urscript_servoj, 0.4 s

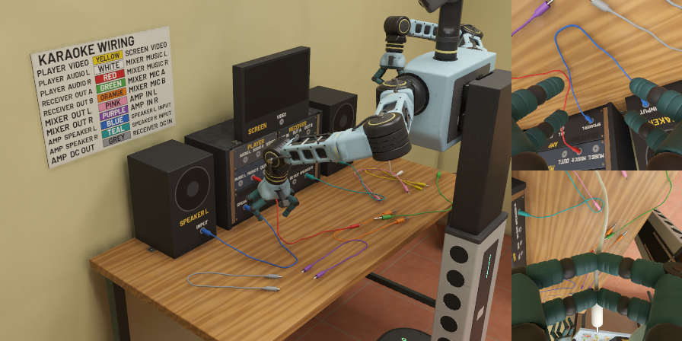R joints 96 68 -75 135 115 -93 -130, 313 -167 383, -7 21 -97, -94 -34 0, 0, tips 19 -5 109, 19 6 109, -19 6 106, -19 -7 106. L joints 84 122 -106 119 94 -56 -127, 291 485 191, 27 -16 -95, 51 86 0, 57, tips 19 36 119, 19 -37 119, -19 -37 119, -19 36 119. Torso joints 814. Base. Camera -690 1648 1015, 61 -68 -41, -75 -66 -1
servoj([1.6753, 1.1877, -1.3085, 2.3527, 2.0033, -1.6190, -2.2638]) # right
rq_move(255) # right
set_thumb([0.019, -0.005, 0.109]) # right
set_index([0.019, 0.006, 0.109]) # right
set_middle([-0.019, 0.006, 0.106]) # right
set_ring([-0.019, -0.007, 0.106]) # right
servoj([1.4745, 2.1319, -1.8502, 2.0855, 1.6337, -0.9733, -2.2240]) # left
rq_move(125) # left
set_thumb([0.019, 0.036, 0.119]) # left
set_index([0.019, -0.037, 0.119]) # left
set_middle([-0.019, -0.037, 0.119]) # left
set_ring([-0.019, 0.036, 0.119]) # left
set_torso([0.814])
set_base([0.000, 0.000, 0.0000])

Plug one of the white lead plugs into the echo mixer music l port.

servoj([1.7219, 1.2786, -1.1954, 2.1587, 2.4090, -1.5766, -2.4147]) # right
set_thumb([0.019, 0.008, 0.097]) # right
set_index([0.019, -0.013, 0.091]) # right
set_middle([-0.019, -0.007, 0.094]) # right
set_ring([-0.019, 0.006, 0.095]) # right
servoj([1.4738, 2.1306, -1.8524, 2.0849, 1.6320, -0.9707, -2.2231]) # left
rq_move(124) # left
set_thumb([0.019, 0.037, 0.119]) # left
set_base([0.000, 0.000, -0.0004])
